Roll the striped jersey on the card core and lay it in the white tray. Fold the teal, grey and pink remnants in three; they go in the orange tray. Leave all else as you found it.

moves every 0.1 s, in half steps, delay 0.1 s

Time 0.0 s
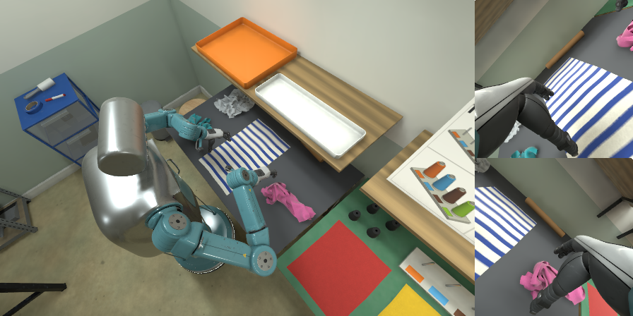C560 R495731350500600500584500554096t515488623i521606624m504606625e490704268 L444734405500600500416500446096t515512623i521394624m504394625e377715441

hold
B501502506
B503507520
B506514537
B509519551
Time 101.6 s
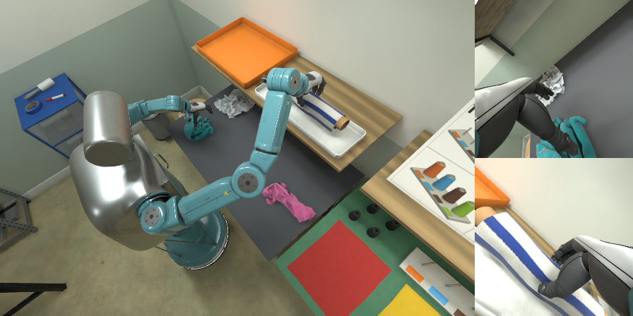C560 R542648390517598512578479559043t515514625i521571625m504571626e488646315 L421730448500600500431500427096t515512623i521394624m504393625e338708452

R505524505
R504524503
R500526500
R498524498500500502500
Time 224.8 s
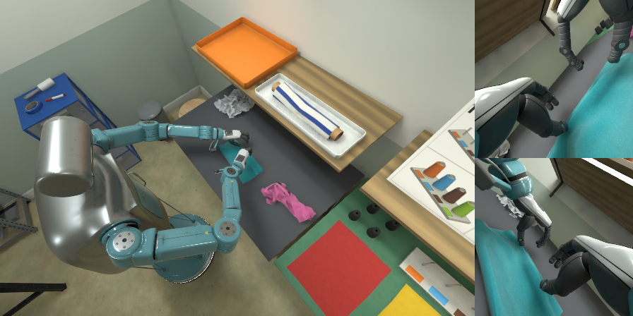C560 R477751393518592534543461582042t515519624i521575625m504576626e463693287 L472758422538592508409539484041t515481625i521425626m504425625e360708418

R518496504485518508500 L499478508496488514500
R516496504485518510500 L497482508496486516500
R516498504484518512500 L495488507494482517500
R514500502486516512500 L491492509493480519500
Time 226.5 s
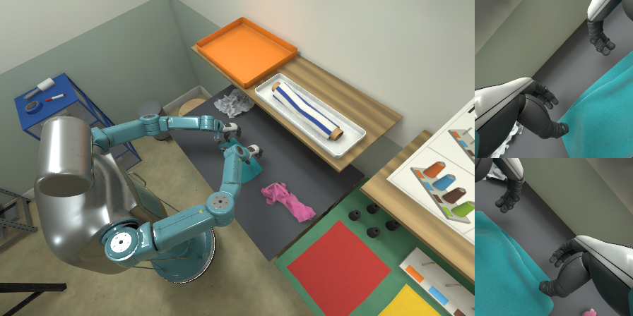C560 R485753392500600500575500566043t515518624i521576625m504576626e460684306 L459753427500600500416500445044t515482625i521424626m504424625e365701419

R499518496t500497500i500503500 L500518500
R499522494 L500524500
R501526494 L500528500
R501530496 L500530500
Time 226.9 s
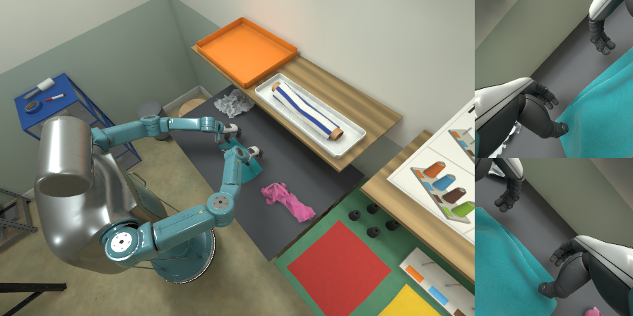C560 R485757391500600500576500566049t515515624i521579625m504579626e459686305 L459757427500600500416500446042t515482625i521425626m504425625e366703418

R500528500 L502528500
R500526500 L500526500
R500520500 L500520500
R500514500 L500514500
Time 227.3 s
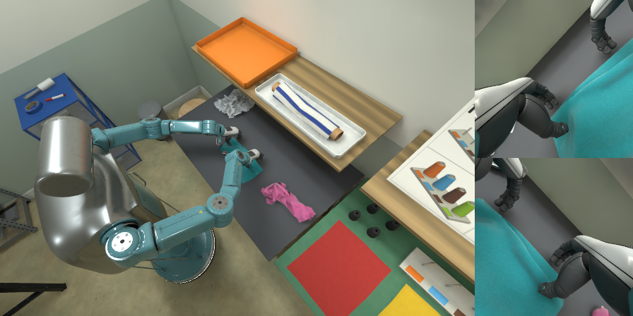C560 R485762391500600500576500565050t515514624i521579625m504579626e458689306 L459762428500600500416500446042t515482625i521425626m504425625e366705416

R500508500
L500502500
hold
hold
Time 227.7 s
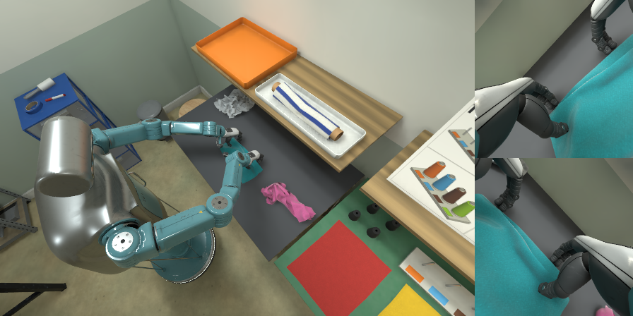C560 R485764391500600500576500565050t515514624i521579625m504579626e458690307 L459764428500600500416500446042t515482625i521425626m504425625e366705416

hold
R500502500500500502500 L500504500500500502500
R500508500497500506500 L500510500497500504500
R500512500495500505500 L502512500497500506500
R500510500 L500510500
R500510500 L498510500
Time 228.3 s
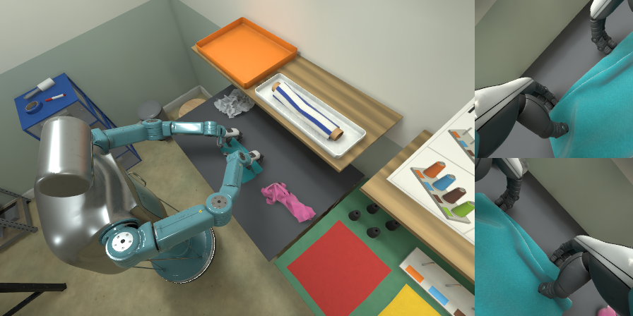C560 R485765391498600498576503565050t515514624i521579625m504579625e457690308 L459765428497600499416497446042t515482625i521425626m504425625e368704415

Li500499500
Rm500501500
hold
Ri499501500
Rm500502500 Li501499500
R498508498t500505500i500498500m500499500 L498510500t500497499i500501500
Rt501514498i500492499m500496499 Lt501492499i500505500m500502500
R499508496t502524496i500484498m500492499 L496510497t501484497i500510499m500505499
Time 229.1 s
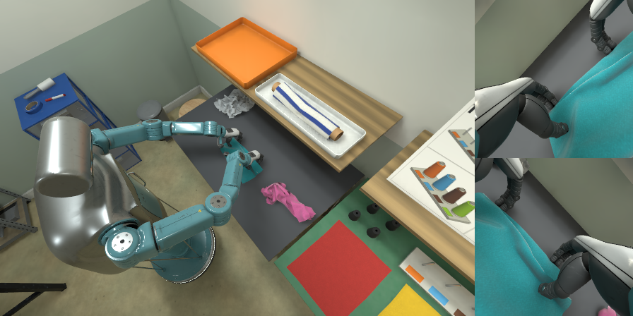C560 R485765391498600499576502566049t515515624i521579625m504579625e457690308 L459765428498600499416497446041t515481624i521425625m504425625e368705415

R497508496t503532491i500477495m500489497 L494510497t502475493i500517496m500509497
R497508496t503526492i500480495m500489498 L492510497t502476493i500519496m500509498
R497506496t501512497i500489498m500491499 Lt502482493i499516495m500509498
R497504496t500502500i500497500 L494504497t501492498i499508498
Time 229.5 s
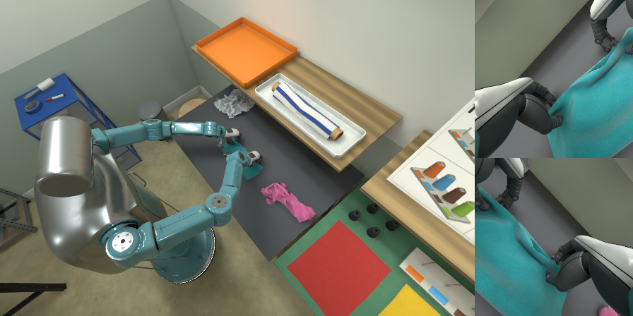C560 R484766391498600498576503565004t517544618i521559621m504567622e457691307 L459766427497600499416497446004t517456618i521441622m504434623e367705415

R497504496t499493503i500503502m500501502 L494506497t500500501i500503500m500503501
R497506496t498484505i500508503m500505503 L496508499t500501501i500502500
R497506496t498481505i500510503m500506502 L496510499t499508503i500498501m500498501
R497508496m500504502 L494510497t499513504i500495502m500497501
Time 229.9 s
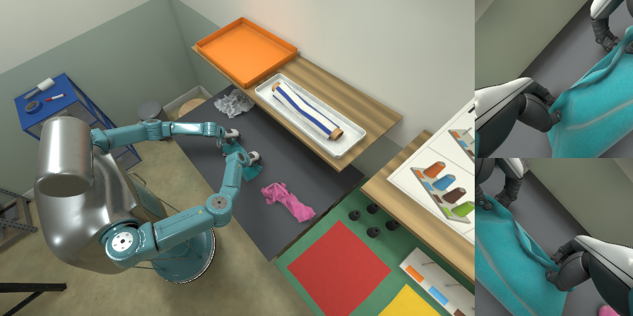C560 R484765390498600498576503565012t516536622i521561624m504565624e457690307 L458765427498600499416497446003t517457620i521441623m504438623e367705415

Rt499488503i500508502 L494510497t499514505i501494503m500497502
R499510496t499492503i500505502m500499502 L494512497t499509503i501496502m500499502
R497510496t500502500i500500501m501500500 L494512497t500501501i500497501m500499501
R497510496t501515496i500491497m500496498 L494512497t500492498i500503499m500503499
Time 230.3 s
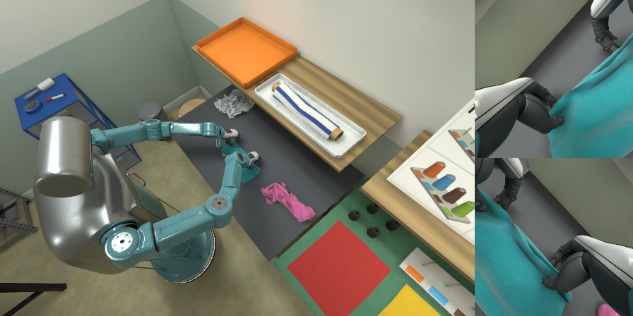C560 R483765390498600498576503565024t515528625i521567626m504568626e458690306 L458765426498600499416498446014t516466623i521439625m504435625e366706415

R497510496t502526491i499483494m500491496 L494512497t501484495i500508497m500505498
R497510496t503529488i499479492m500490496 L494510497t502482494i500511497m501507498
R499506496t503521491i499487495m500493498 L494508497t503478490i499516494m501508497
R499504496i500488496m500495499 L494508497
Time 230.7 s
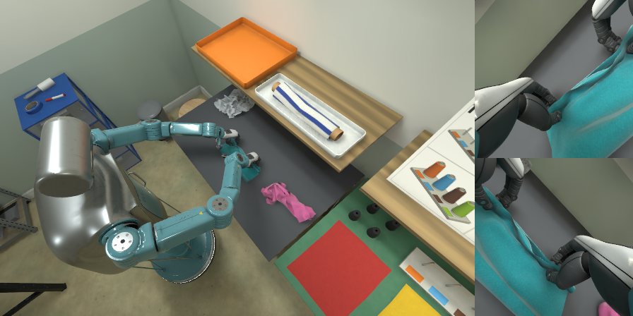C560 R482766389498600498576503565001t516542621i520557622m504561623e458691305 L457765426498600499416497446000t516456621i521441624m504440623e365706416

R499506496t503519491i500487495 Lt502481491i499516494m500506498
R499506496t503519491i500485495m500494498 L492510499m500506498
R497508496t503520491m501493498 L492510499t503480490i500517493
R495508495t502520490i499484494 L492510497i499518493m500507498
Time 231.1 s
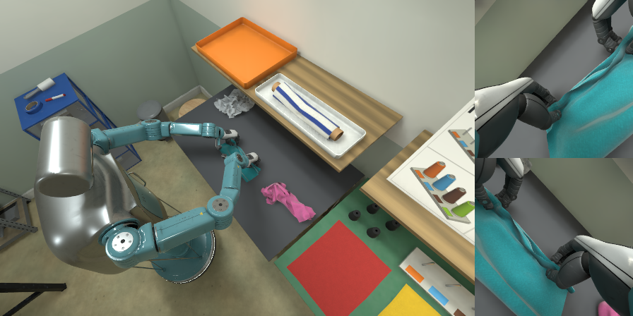C560 R482765388498600498576503565001t516543621i522558623m504560623e458691305 L457765426498600499416498446000t516455621i521440624m505442623e365706416

Rt502521490i498483494m501493498 Lt503480490i499519493
R495510495t502522489i498483493m500492497 L492510497
R495508495 Lt503479489m500507497
Rt503523489i499482493 Lt503478489i499520492m500507497
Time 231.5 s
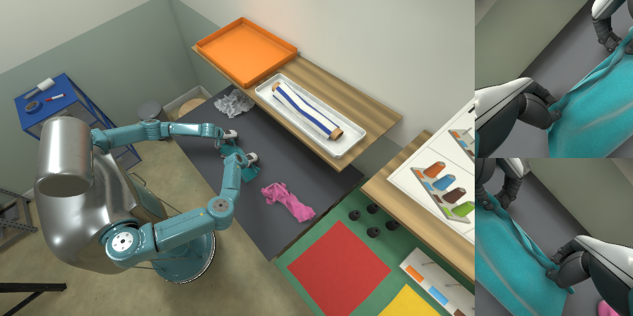C560 R481765388498600499576502565000t516543621i520558624m505559624e459691304 L456765425498600499416498446000t516455621i521441625m504443624e364707416

R497510496
hold
R501510496i501481492m500492497 Lm501507497
Rt504524488 L494512503
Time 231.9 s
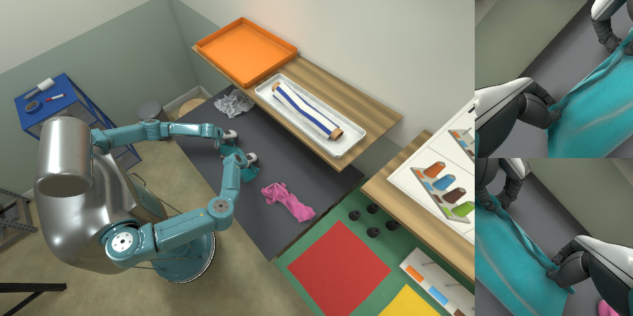C560 R481765388498600499575503566000t514543622i517558624m504558624e459691304 L456765425498600499416498446000t516454621i518441625m505443624e364707416

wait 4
R501504494 L494506503500500502500
R501496494500502498500 L494498503502500500500
R501486496503502496500 L494488501502498498500
R500474498503500494500 L496474499503500496500t503478489
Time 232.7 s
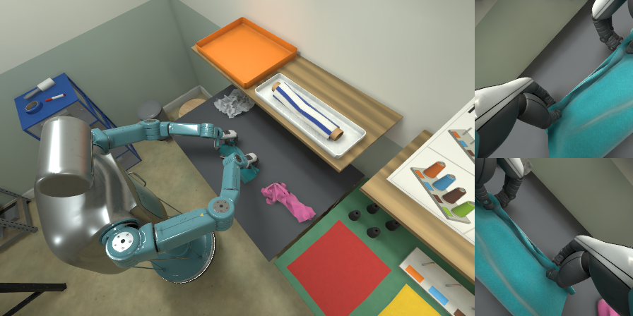C560 R481765387498600499576502565000t514543622i517558624m504558624e459690303 L455765425498600499416498446000t516455621i518441625m505443624e362707417

R500466498505500493500 L496466499505500495500
R498464498505500493500 L496464499505500493500
R499464496505500495500 L494466497505500493500
R498462498505500495500 L494466497505498493500i502521491
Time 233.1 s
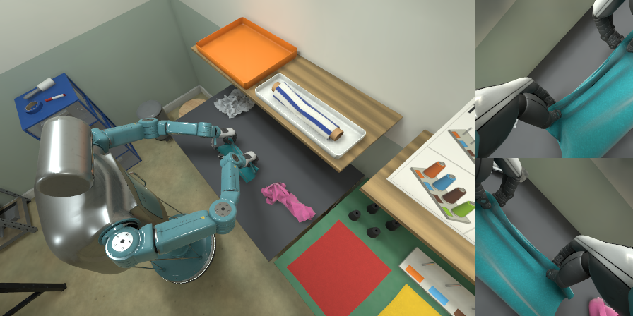C560 R481758387503600502576496565000t514543622i517558624m504558624e462687299 L455758425503600502416504446000t516454621i518441625m505443624e359707420

R499462496505502493500 L494466497505498493500
R497464496505502493500e510480489 L494464497505500493500
R497464496505502493500 L494464497505500495500
R496464497505500495500 L494464497503498494500t502478488m500508497
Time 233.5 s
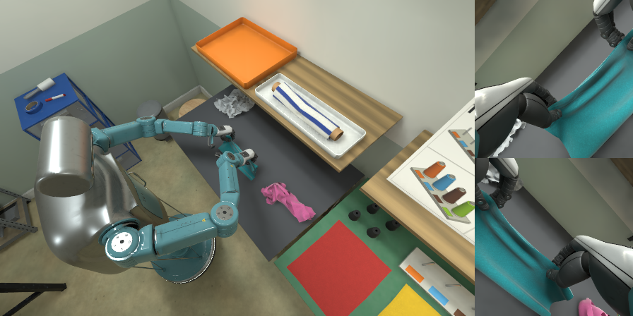C560 R480749387509599506576489564000t514543622i517558624m504558624e464684296 L454750424508599506417510445000t517454621i521441625m505443624e357706422

R496464497505500495500 L492466497503498492500
R497464496505502493500 L492466497505500493500
R497468496505502495500 L492470497505500495500t502477488e492490511
R497472496505500495500 L494472497505500495500
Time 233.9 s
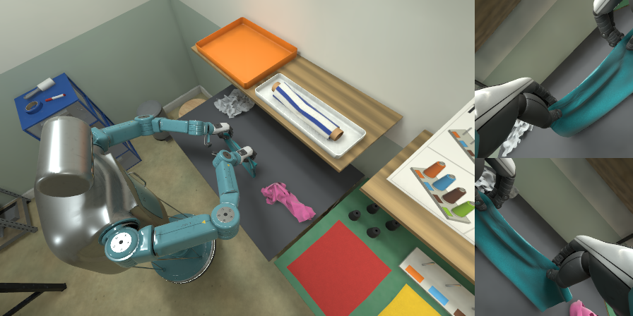C560 R480742386513599510576483563000t514543622i517558624m504558624e465681294 L452742423513599509418516445000t517454621i521441625m504444624e355705425

R498478498503500496500 L496478497503500496500
R498484498503500496500 L496486497m500507496
L498492500500500498500
R500496500
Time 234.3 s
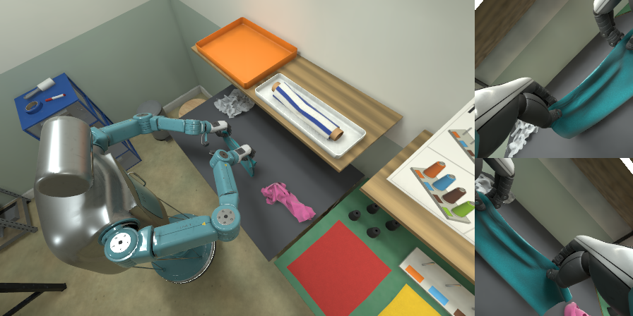C560 R479737385516598513575480563000t514543622i517558624m504558624e466680292 L452738423516598511418519445000t517454621i521441625m504445624e354704426

hold
R500500500
hold
hold
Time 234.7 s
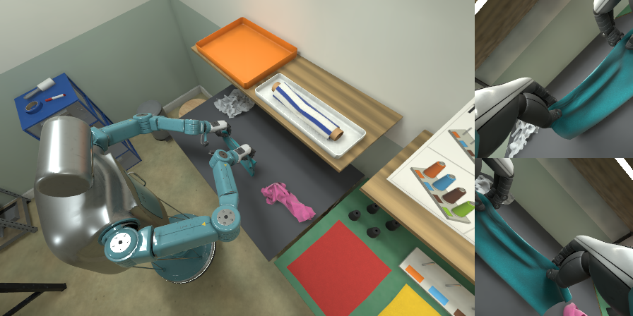C560 R479737386516598513575480563000t514543622i517558624m504558624e466680293 L452738423516598511419520445000t517454621i521441625m504445624e354704426

hold
hold
hold
hold
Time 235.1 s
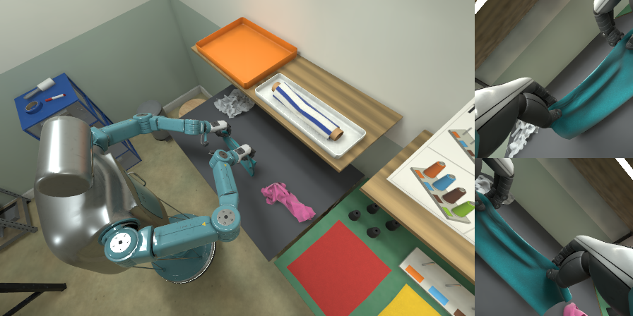C560 R479737385516598513575480563000t514543622i517558624m504558624e466680293 L452738423516598511419520445000t517454621i521441625m504445624e354704426

hold
hold
hold
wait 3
R500486500 L500486500502498498500
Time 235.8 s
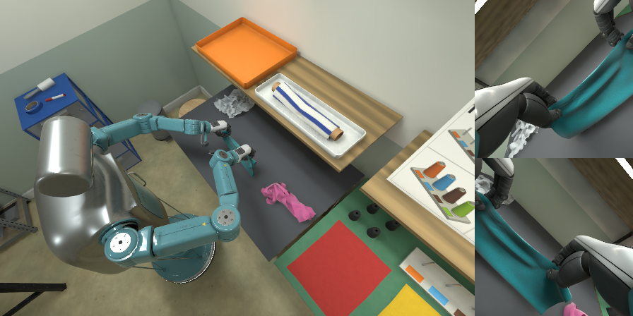C560 R479737385516598513575480563000t514543622i517558624m504558624e466680293 L452738423516598511419520445000t517454621i521441625m504445624e354704426

R500468500502500498500 L500468498
R500448500503500494500e507474495 L500448498503500494500
R500436500505500495500e507466495 L500434498505502493500
R498424502505500493500e507462493 L500422500505500493500
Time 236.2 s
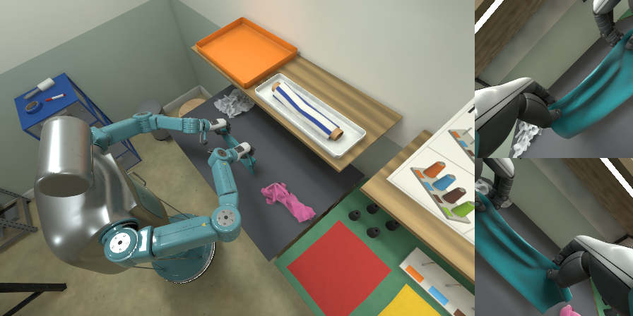C560 R479729386518597514575477562000t514543622i517558624m504558624e467676291 L452730423519597513419523445000t517454621i521441625m504445624e354701427

R500416500505500493500e505462493 L500414498505500493500
R500414502507500493500e505462495 L501412496505500493500
R500412502507500493500e503460496 L502410498505500491500
R500412502505500493500e503460496 L502412498505500491500
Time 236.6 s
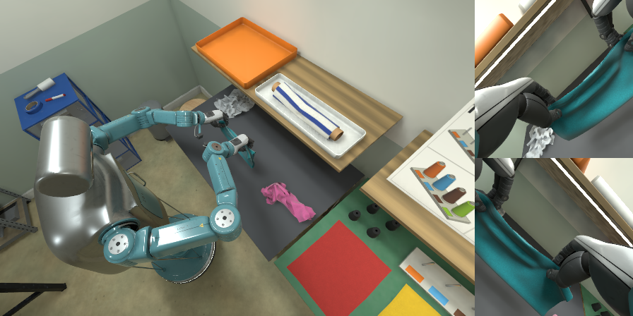C560 R479712386523595519573470561000t514543622i517558624m504558624e468667290 L452712422525595517421530447000t517454621i521441625m504445624e357695429

R502410502505500493500e501460496 L502412498507500491500
R502414502507500493500e498462500 L502412498507500493500
R502412502507500493500e499462496 L502410498505500493500
R502412502505500493500i503480492e498462498 L500412500505500493500
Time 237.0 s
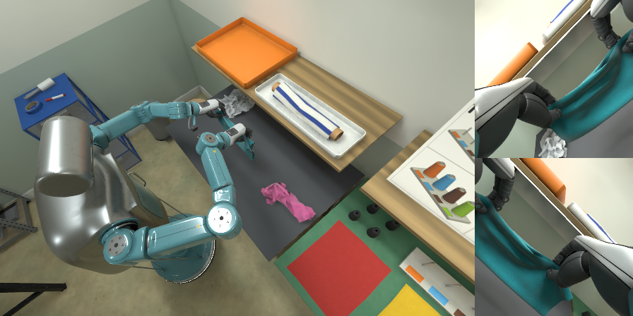C560 R480693387528593524571463560000t514543622i517558624m504558624e468659289 L453693422530593521423537448000t517454621i521441625m504445624e360687431

R502412502505500493500e496462501 L502414502505500493500
R501410504505500495500m501492497e494460503 L504412503503500492500
R504410503505500495500t503525488e492456503 L504410501503500494500
R504412503505500495500 L504412503504500497500
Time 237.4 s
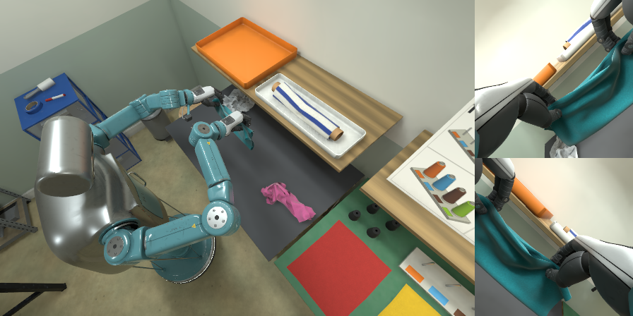C560 R480674387532591527570458558000t516543622i521558625m504558624e467650290 L453674423535590524425543449000t517454621i521441625m504445624e364677431

R507412505i498480491 L505410505505500495500
R507412505503500496500m500491495 L506410503503500494500
R507412505505500495500t503525487 L505410505503500494500e513442492
R507412505505500493500m500491496 L509412505505500495500e513440490
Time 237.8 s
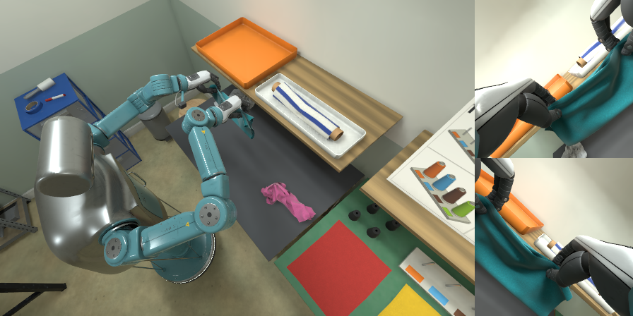C560 R482655388535589529568454557000t514543622i516558625m504558624e464643291 L455655424538589526427546450000t517454621i521441625m504445624e368666429

R509412507505500495500 L511414508505500495500e514442486
R513414510503500496500 L513416510503500496500
R517414512 L515416512501500496500
R518422515 L517422512
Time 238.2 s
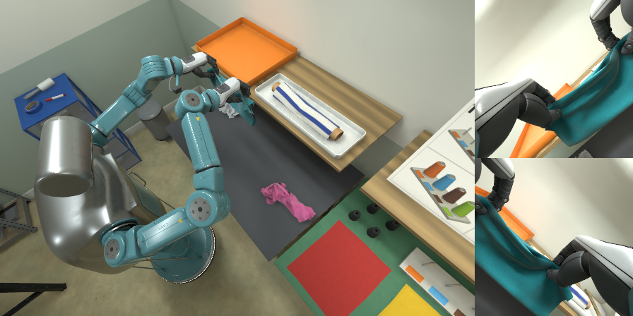C560 R484636390538587531567451556000t514543622i516558625m504557624e460635295 L457637426541587528428549451000t517454621i521441625m504445624e371653425

R520432515e472464527 L520432515
R518448513502500498500 L518448513
R515464510 L515462510
R507480507 L507480505
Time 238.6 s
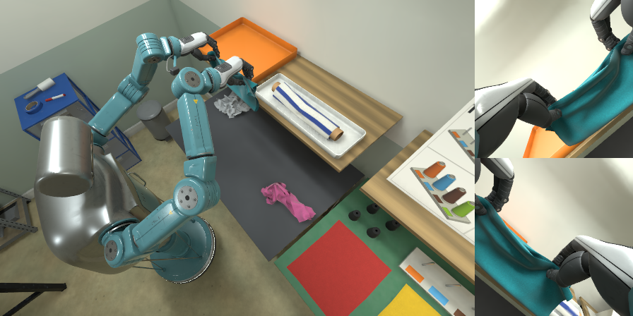C560 R488623393538587532567451556000t514543622i516558625m504557624e455629300 L461624428541587528428550451000t517454621i521441625m504445624e374644420

hold
R500500500
hold
hold
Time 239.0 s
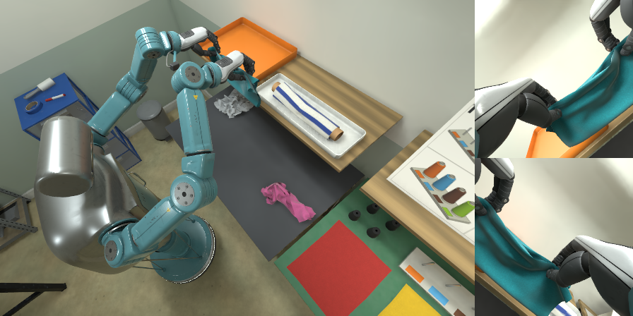C560 R489621394538587532567450556000t514543622i516558625m504557624e454629301 L461622429541587528428550451000t517454621i521441625m504445624e374644419

hold
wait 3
B503503500
B509510500
L501500504 B516519500
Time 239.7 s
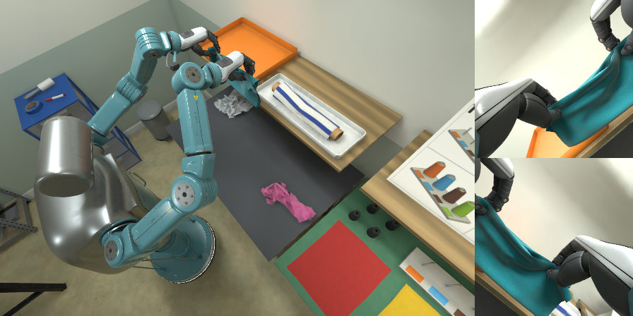C560 R489621394538587532567450555000t514543622i516558625m504557624e455629303 L462622429542586528428550452000t517454621i521441625m504445624e374644422

R501502508 B523527500
B530535500
B536540500
B539544500
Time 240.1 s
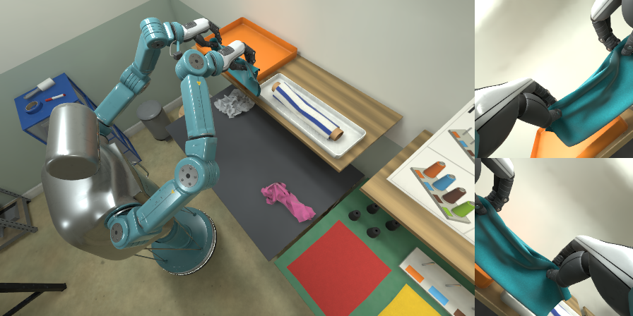C560 R490621412538587532566450556000t514543622i516558625m504557624e456629322 L463622447541586528428550451000t517454621i521441625m504445624e376643441

B541547500
B542549499
B542548499
B539545500
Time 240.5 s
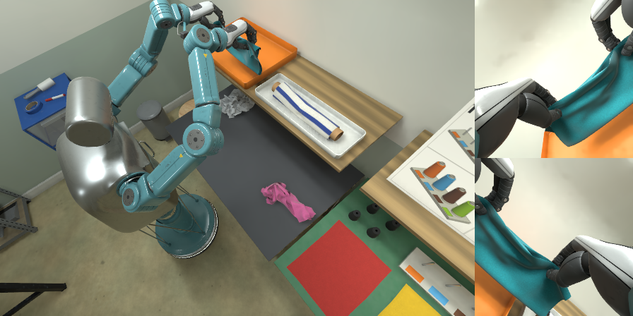C560 R492621440538587532567450556000t514543622i516558625m504557624e458629350 L465622475542587528428550452000t517454621i521441625m504445624e378643469

B535541500
B531535500
B525528500
B518521500
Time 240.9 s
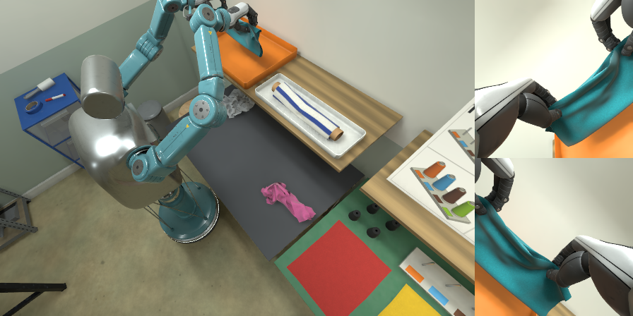C560 R494622463538587532567450556000t514543622i516558625m504557624e459628372 L466622498542587528428550451000t517454621i521441625m504445624e379643490

B511512500
hold
hold
hold
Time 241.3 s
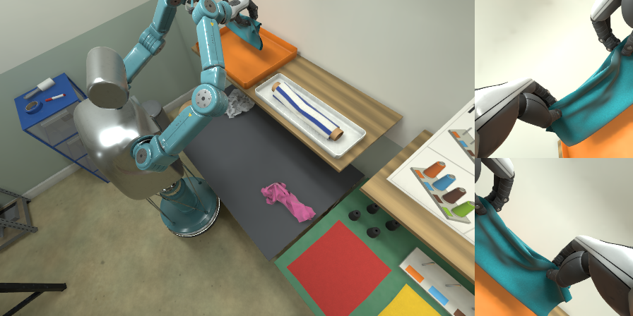C560 R494622469538587532567450556000t514543622i516558625m504557624e460628376 L467622504542587528428550451000t517454621i521441625m504445624e380643494

hold
hold
hold
hold
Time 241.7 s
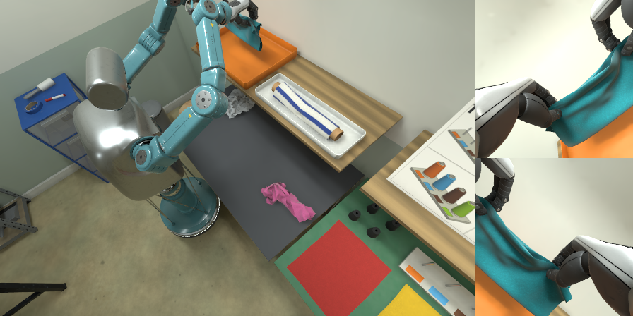C560 R494622469538587532567450556000t514543622i516558625m504557624e460629376 L467622504542587528428550451000t517454621i521441625m504445624e380643494

hold
hold
hold
hold
hold
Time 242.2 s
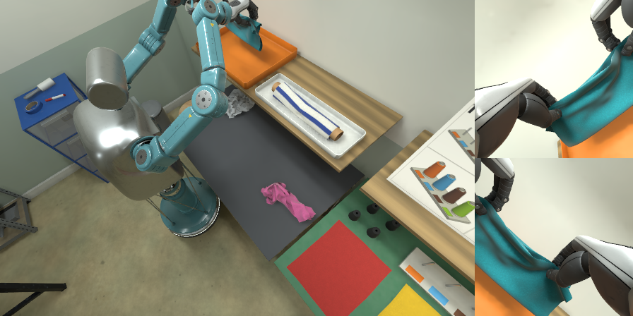C560 R494622469538587532567450556000t514543622i516558625m504557624e460629376 L467622504542587528428550452000t517454621i521441625m504445624e380643494

hold
R500506502 L500506502
R500512502498500502500 L500512502500500502500
R500520502497500504500 L499518504497500504500
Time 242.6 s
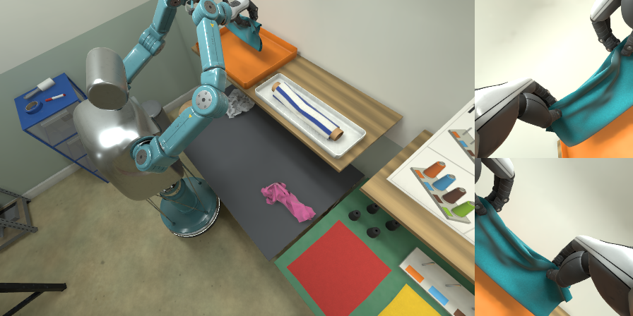C560 R494623469538587531567451556000t514543622i516558625m504557624e460629376 L467623504541587528428550451000t517454621i521441625m504445624e380644495

R499524504497500504500 L497524506497500506500
R499528504497500504500 L497528506497500506500
R499532504495500505500 L499530506495500505500
R499532504495500505500 L499532504495500505500
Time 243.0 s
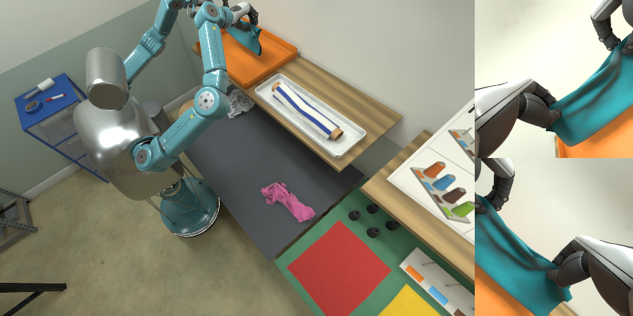C560 R494629469535589529568454557000t514543622i516558625m504557624e461631376 L467629505538589526426546450000t517454621i521441625m504445624e379647496

R497532504495500505500 L499532504497500506500
R498532502497500506500 L499532506497500506500
R500532502497500506500 L501532506495500505500
R504530503496500503500 L503530504
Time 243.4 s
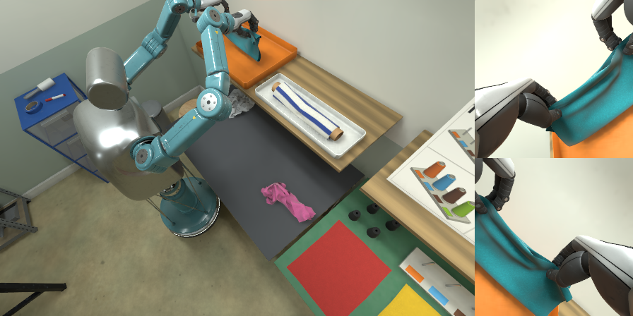C560 R493636470532591527570458558000t514543622i516558625m504557624e463634377 L466636506534591523425541449000t517454621i521441625m504445624e379651497

R503532504496500503500 L505532505497500504500
R507532505 L507532507497500504500
R511532508498500502500 L511532508497500504500
R513530508497500504500 L513530508497500504500
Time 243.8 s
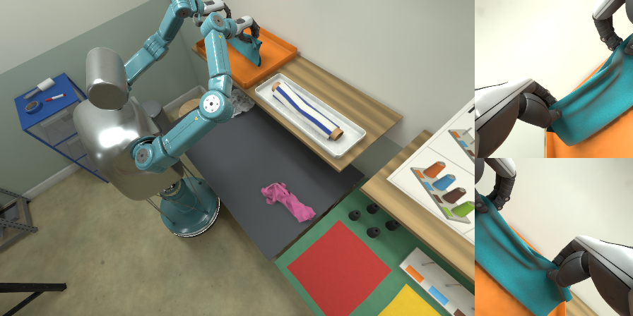C560 R495642471530592525571461559000t514543622i516558625m504557624e464637377 L468642507532592521424539448000t517454621i521441625m504445624e379654498

R515528510497500504500 L513528508497500504500
R517524512497500506500e496504512 L515524512497500506500
R518522515495500507500 L518522515497500508500
R520518515495500507500 L522520515495500507500
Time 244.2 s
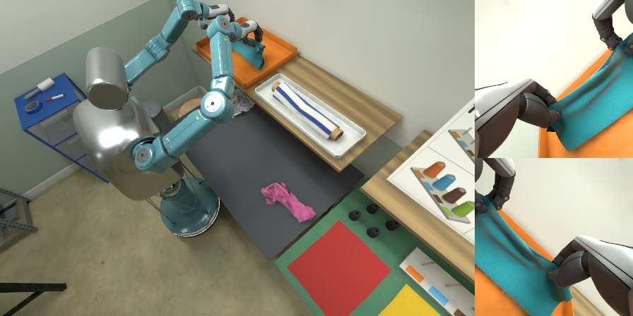C560 R498648474526594522572466560000t514543622i516558625m504557624e463639380 L471648510528594519422534447000t517454621i521441625m504445623e381655497

R522520517495500507500 L524520515495500507500
R524518517495500505500 L524518517495500507500
R524518517495500505500 L524516517495500505500
R524518517495500505500 L522518517497500506500
